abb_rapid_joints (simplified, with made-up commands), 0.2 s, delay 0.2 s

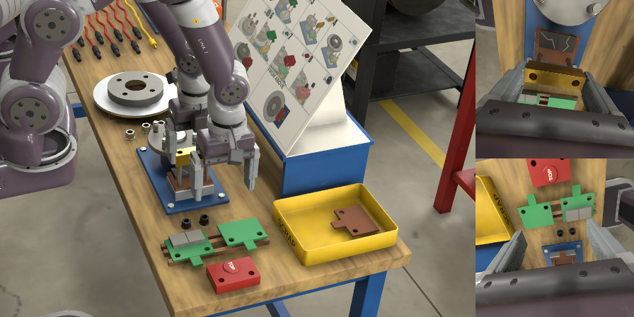R joints 16 17 25 113 0 25 -104, 373 -280 160, 0 0 -100, -100 4 0, 94. L joints -43 31 36 75 -1 38 -49, 382 -110 122, 1 0 -100, 100 -4 1, 84. Torso joints 745. Base. Camera -112 -1325 1070, 35 72 -59, 91 -40 6
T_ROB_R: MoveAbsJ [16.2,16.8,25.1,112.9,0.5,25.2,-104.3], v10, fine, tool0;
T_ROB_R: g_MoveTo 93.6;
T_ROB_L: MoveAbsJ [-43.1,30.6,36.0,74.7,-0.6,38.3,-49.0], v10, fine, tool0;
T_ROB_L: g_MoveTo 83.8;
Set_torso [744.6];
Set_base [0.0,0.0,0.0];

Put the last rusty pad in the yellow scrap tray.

T_ROB_R: MoveAbsJ [12.0,16.4,25.5,113.7,0.5,24.4,-100.2], v100, fine, tool0;
T_ROB_R: g_MoveTo 77.9;
T_ROB_L: MoveAbsJ [-40.2,22.6,35.6,80.2,-0.5,41.5,-51.9], v200, fine, tool0;
T_ROB_L: g_MoveTo 73.5;
Set_base [-0.1,0.1,0.0];
